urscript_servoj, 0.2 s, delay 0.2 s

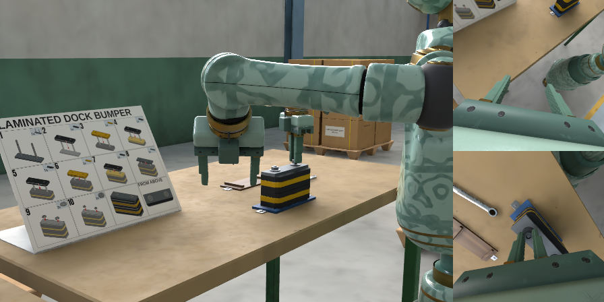R joints 86 28 -81 107 -139 119 171, 440 -92 121, 0 -1 -100, -72 70 0, 16. L joints 109 100 -98 96 -89 98 -101, 374 495 193, 23 -52 -82, -91 -41 -1, 72. Torso joints 328. Base. Camera -14 1343 403, 41 -89 -17, -91 -42 0
servoj([1.4962, 0.4929, -1.4163, 1.8661, -2.4295, 2.0769, 2.9913]) # right
rq_move(217) # right
servoj([1.8972, 1.7526, -1.7081, 1.6835, -1.5512, 1.7060, -1.7684]) # left
rq_move(87) # left
set_torso([0.328])
set_base([0.000, 0.000, 0.0000])

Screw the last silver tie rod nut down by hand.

servoj([1.4750, 0.4901, -1.3924, 1.8714, -2.4616, 2.0988, 3.0222]) # right
rq_move(192) # right
servoj([1.8972, 1.7525, -1.7081, 1.6825, -1.5510, 1.7065, -1.7694]) # left
set_base([0.000, 0.000, 0.0002])
